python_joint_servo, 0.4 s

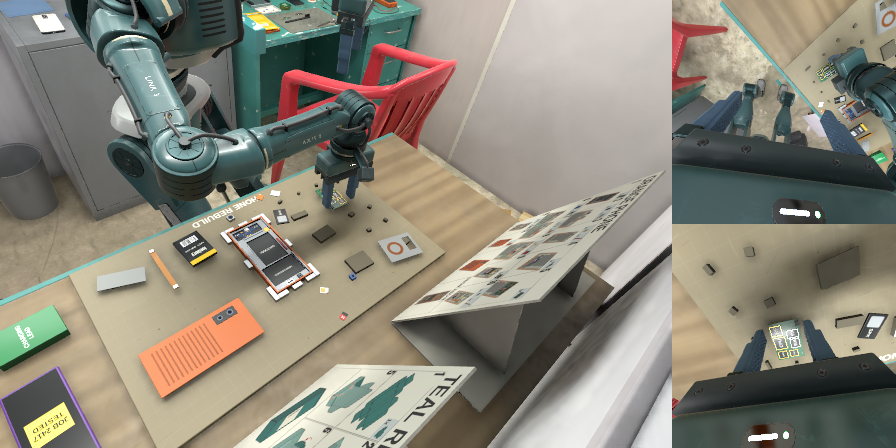R joints 67 45 -73 101 74 -93 94, 461 -202 35, 0 1 -100, -65 -76 -1, 53. L joints 111 6 -86 83 -70 98 -101, 414 -48 273, 0 0 -100, 0 -100 0, 110. Torso joints 405. Base. Camera 543 -834 614, -9 69 -72, 96 25 12
right.servo_j([1.163, 0.779, -1.278, 1.760, 1.300, -1.615, 1.635])
right.gripper.move(0.053)
left.servo_j([1.937, 0.099, -1.509, 1.443, -1.219, 1.709, -1.760])
left.gripper.move(0.110)
torso.move(0.405)
base.move(0.000, 0.000, 0.000)

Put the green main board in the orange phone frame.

right.servo_j([1.150, 0.778, -1.283, 1.754, 1.287, -1.600, 1.632])
right.gripper.move(0.052)
